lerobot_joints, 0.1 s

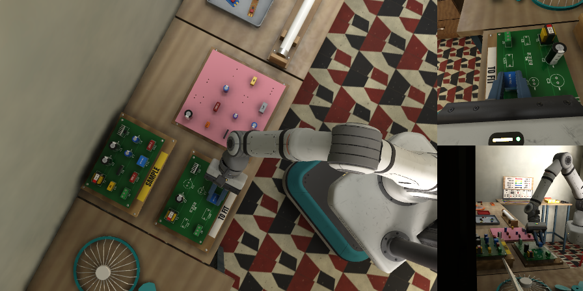R joints -42 39 111 80 47 40, 359 486 36, -32 68 -66, 91 42 0, 20. Torso joints 446. Camera 373 453 1430, 7 -5 -100, -61 -79 0
{"j1.pos": -42.1, "j2.pos": 39.2, "j3.pos": 111.2, "j4.pos": 79.6, "j5.pos": 47.1, "j6.pos": 40.2, "grip.pos": 18, "t1.pos": 446.0}

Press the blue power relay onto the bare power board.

{"j1.pos": -42.1, "j2.pos": 40.1, "j3.pos": 111.0, "j4.pos": 80.3, "j5.pos": 46.8, "j6.pos": 39.2, "grip.pos": 0, "t1.pos": 445.9}
